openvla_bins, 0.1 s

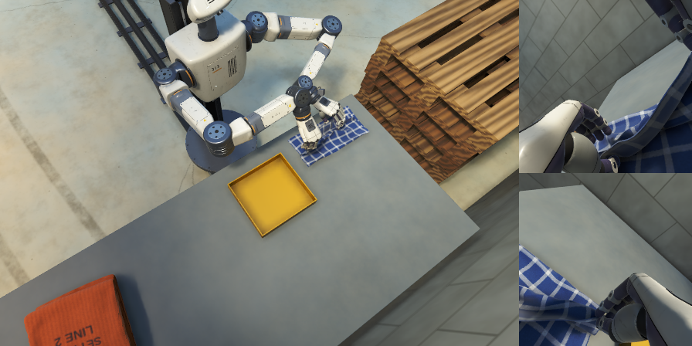R 203 -124 1276, -3 40 92, 57 76 -31, 0, tips 14 41 125, 22 53 126, 3 52 125, -12 47 122, -27 49 110. L 325 -208 1381, 42 63 66, -70 -24 67, 31, tips 15 -24 124, 21 -70 125, 4 -70 125, -12 -71 122, -27 -72 109. Base. Camera 2006, 2 -40 -91

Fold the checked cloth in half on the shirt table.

128 128 128 128 128 128 0 128 128 128 128 128 128 128 128 128 128 128 128 128 128 128 130 126 130 128 128 128 81 128 128 128 128 128 128 128 128 128 128 128 128 128 128 128 128 128 128
